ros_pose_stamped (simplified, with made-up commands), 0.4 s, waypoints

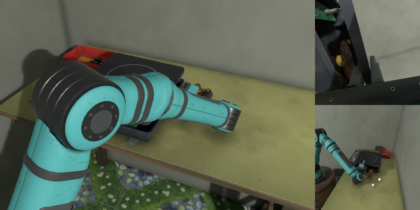R 755 203 96, -36 92 14, 5 -13 99, 13. Base. Camera 175 -365 639, 57 56 -59, 71 -70 1
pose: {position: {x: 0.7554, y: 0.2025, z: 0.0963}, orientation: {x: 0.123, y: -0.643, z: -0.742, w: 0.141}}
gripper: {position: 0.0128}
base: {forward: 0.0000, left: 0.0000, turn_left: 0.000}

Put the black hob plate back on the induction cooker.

pose: {position: {x: 0.7584, y: 0.1973, z: 0.0959}, orientation: {x: 0.125, y: -0.657, z: -0.731, w: 0.137}}
gripper: {position: 0.0000}
base: {forward: -0.0001, left: 0.0000, turn_left: 0.000}
